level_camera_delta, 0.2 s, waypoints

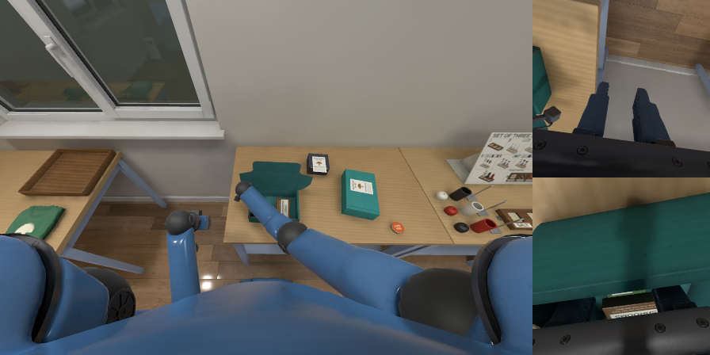R -19 866 392, 34 94 -1, 4 0 100, 62. L -264 726 273, -1 94 35, -100 -1 1, 31. Base. Head 0 55. Camera 889, 0 82 57, 100 0 0

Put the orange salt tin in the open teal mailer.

R500470500500500500500 L500500500501500500500 B500499500 E498500
